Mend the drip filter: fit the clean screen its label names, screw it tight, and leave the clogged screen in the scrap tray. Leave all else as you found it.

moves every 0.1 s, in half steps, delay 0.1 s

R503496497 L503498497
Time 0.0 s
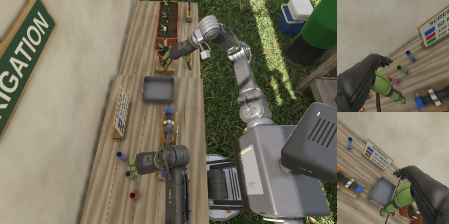C564 R512654381500600500400500501096t515488623i521606624m504606625r487607622l472604602e587656404 L479679280500600500600500500096t515512623i521394624m504394625r487393622l472396602e511652206

R500498497
R497500497501498501500
R494504497506494503500
R489506497508490503500
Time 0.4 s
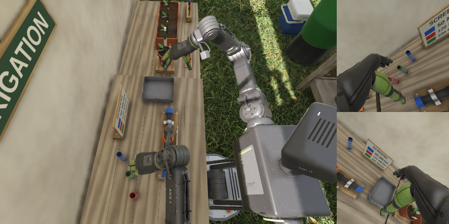C564 R510655381499600503400499498096t515488623i521606624m504606625r487607622l472604602e585658404 L479679280500600500600500500096t515512623i521394624m504394625r487393622l472396602e511652206

R482512495513488505500
R476514495517484506500
R470520492518478508500
R463520491522474509500
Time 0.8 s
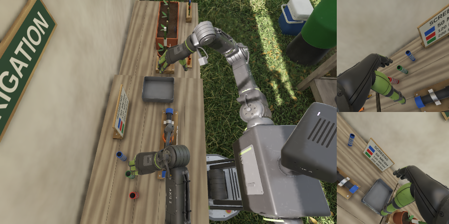C564 R505659382494599513401496486096t515488623i521606624m504606625r487607622l472604602e585659404 L479679280500600500600500500096t515512623i521394624m504394625r487393622l472396602e511652206

R457524486527470511500
R452526482531468512500e476520498
R448528477535464514500e480516497
R447524470539458515500e473522495
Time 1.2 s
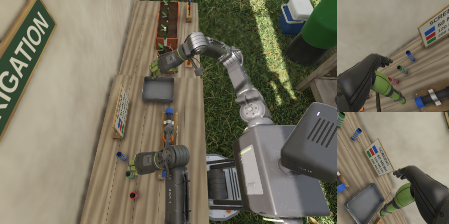C564 R494665379481593532408494462096t515488623i521606624m504606625r487607622l472604602e578664403 L479679280500600500600500500096t515512623i521394624m504394625r487393622l472396602e511652206

R443524463545454518500e472522494
R439522453548450521500e471520492
R438518440553446524500e465522489
R438512429559444527500e459522486 L501498499
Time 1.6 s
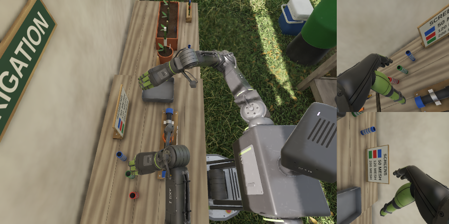C564 R477670369449569552432505426096t515488623i521606624m504606625r487607622l472604602e570669401 L479679280500600500600500500096t515512623i521394624m504394625r487393622l472396602e511652206

R439506415563440531500e457520483
R438492399567438541500e454518480
R442470395568444551500e459512483
R453444410559456560500e473500489
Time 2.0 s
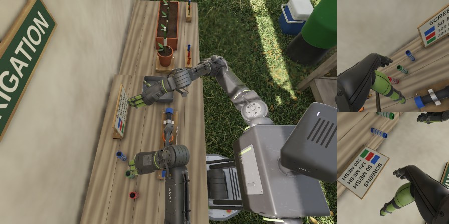C564 R464666351417528548459528413096t515488623i521606624m504606625r487607622l472604602e560673397 L479679280500600500600500500096t515512623i521394624m504394625r487393622l472396602e511652206

R466422438544470563500e489490497
R481410460531478564500e501486504
R497402467527478566500e511482509
R514402465529476563500e517480509
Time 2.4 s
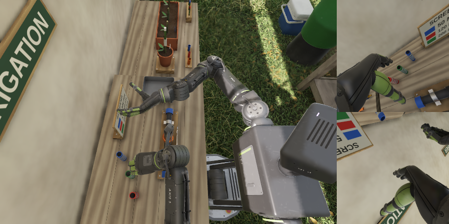C564 R458646339409473531461533414096t515488623i521606624m504606625r487607622l472604602e559670397 L479679280500600500600500500096t515512623i521394624m504394625r487393622l472396602e511652206

R527414458535472560500e521480510
R538434447541468555500e521480510
R547458439548466548500e522484512
R554480438553466541500e518484508
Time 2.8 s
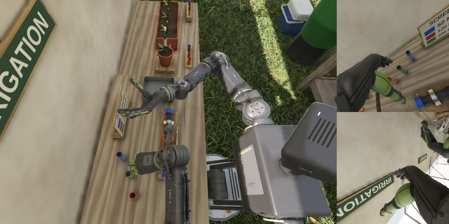C564 R466630327425434497465544417096t515488623i521606624m504606625r487607622l472604602e564666399 L479679280500600500600500500096t515512623i521394624m504394625r487393622l472396602e511652206

R555504439558466536500e522486509
R555530439564466530500e517484506
R554546441570468527500e511482503
R554562438576468527500e500488500
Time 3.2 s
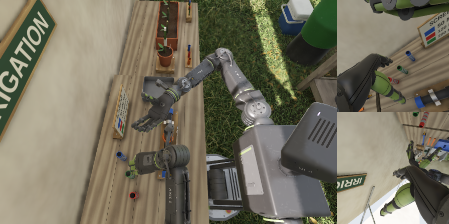C564 R478636313447433448470572437096t515488623i521606624m504606625r487607622l472604602e568662401 L479679280500600500600500500096t515512623i521394624m504394625r487393622l472396602e511652206

R553564439580468535500
R551570441582466540500
R545570449585466543500
R536572463585468543500
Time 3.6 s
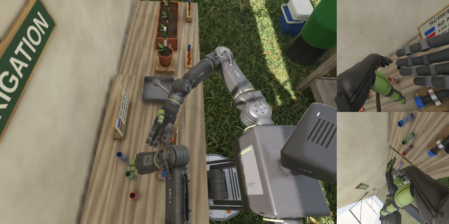C564 R490653299480469407457588480096t515488623i521606624m504606625r487607622l472604602e564660400 L479679280500600500600500500096t515512623i521394624m504394625r487393622l472396602e511652206

R526570481582472543500e472478488
R516564499581474542500e472476488
R504554513578478539500e475472488
R494546525573482536500
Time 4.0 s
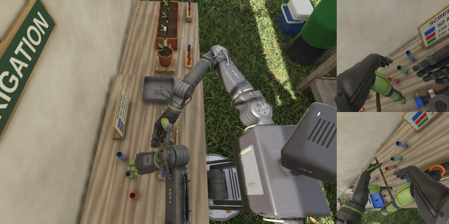C564 R493669298499526404432571520096t515488623i521606624m504606625r487607622l472604602e558655397 L479679280500600500600500500096t515512623i521394624m504394625r487393622l472396602e511652206

R486536535570486533500
R482522539564492530500
R478512540559494527500
R478504540553496524500e485476490
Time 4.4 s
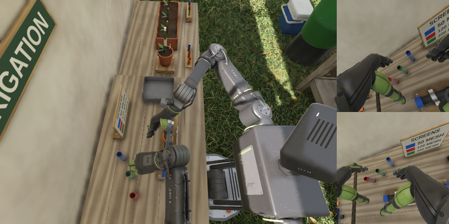C564 R489677308495568427417538541096t515488623i521606624m504606625r487607622l472604602e554651395 L479679280500600500600500500096t515512623i521394624m504394625r487393622l472396602e511652206

R479496539546498522500e490478493
R484490535541500519500e490478490
R485488531535502516500
R488486525528502512500
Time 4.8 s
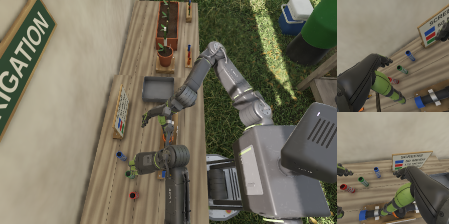C564 R484677317484586452413511549096t515488623i521606624m504606625r487607622l472604602e552646393 L479679280500600500600500500096t515512623i521394624m504394625r487393622l472396602e511652206

R491488520522502509500
R494490514515502507500
R498494507510500505500
R501496501506500503500
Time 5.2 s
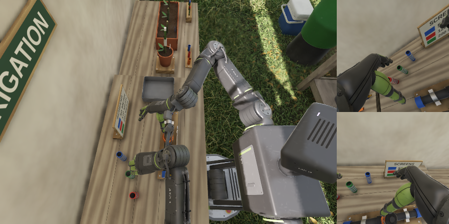C564 R482675321479590463414501550096t515488623i521606624m504606625r487607622l472604602e551645392 L479679280500600500600500500096t515512623i521394624m504394625r487393622l472396602e511652206

hold
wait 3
R503496497
R504494496
hold
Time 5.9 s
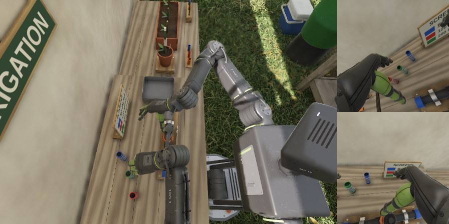C564 R482675321478591464414500551096t515488623i521606624m504606625r487607622l472604602e551645392 L479679280500600500600500500096t515512623i521394624m504394625r487393622l472396602e511652206

hold
R503498497
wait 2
Ri501500500r500492501l500499501
Ri502500500m501500500r500462496l502480507
Ri502500500m502500500r502438471l505448498
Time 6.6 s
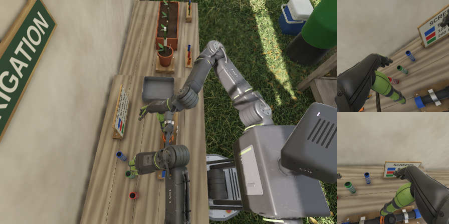C564 R482675321478591464414500551096t515488623i522605624m504606625r487600622l472603603e551645392 L479679280500600500600500500096t515512623i521394624m504394625r487393622l472396602e511652206

Rm502500500r502448450l507438471
Rr503476452l505461452
Rl502488463
Rl500501484
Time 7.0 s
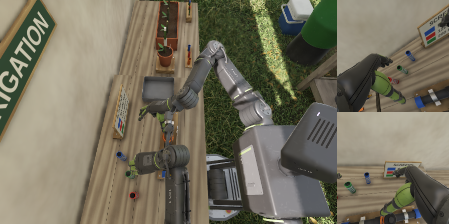C564 R482675321478591464414500551096t515488623i523606624m506606625r490540571l479538569e551645392 L479679280500600500600500500096t515512623i521394624m504394625r487393622l472396602e511652206

Rr500500498
Rl501500498
Rl500500498 Li501500500r500508501l500501501
Li502500500m501500500r500538496l502520507
Lm502500500r502562471l505552498
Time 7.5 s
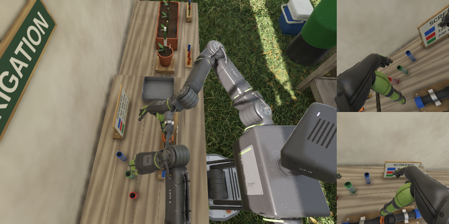C564 R482675321478591464414500551096t515488623i523606624m506606625r490540566l478539560e551645392 L479679280500600500600500500096t515512623i522395624m504394625r487408623l472402605e511652206

Lr503552451l507562471
Li501500500r503524452l505539452
Ll502512464
Ll500499484
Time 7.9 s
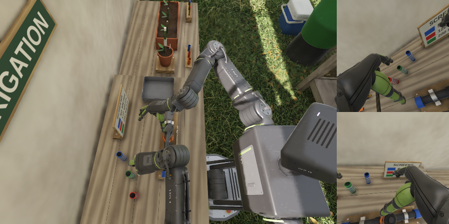C564 R482675321478591464414500551096t515488623i523606624m506606625r490540566l478539559e551645392 L479679280500600500600500500096t515512623i523395624m506394625r490460571l479462569e511652206

hold
Lr500500499l500499497 B499497500
B495489500
B489477500
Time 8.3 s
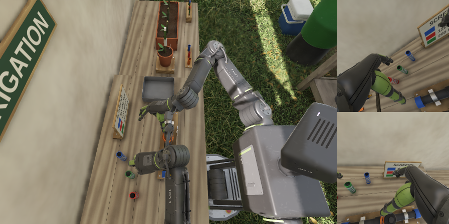C564 R483675322479591464414500551096t515488623i523606624m506606625r490540566l478539559e552645394 L479679280500600500600500500096t515512623i524395624m506394625r490460566l478461560e512652208

B482466500
B478457500
B475450500
B474446500
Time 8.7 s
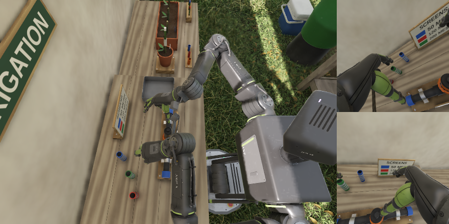C564 R491675337478591464414500551096t515488623i523606624m506606625r490540566l478539559e561645412 L487679296500600500600500500096t515512623i524395624m506394625r490460566l478461560e521652226

B474446501
B475450501
B478456500
B482464500
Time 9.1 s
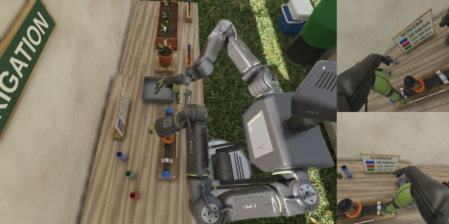C564 R502675361478590463414500550096t515488623i523606624m506606625r490540566l478539559e571644433 L499679319500600500600500500096t515512623i524395624m506394625r490460566l478461560e532652247

B487474500
B493486500
hold
hold
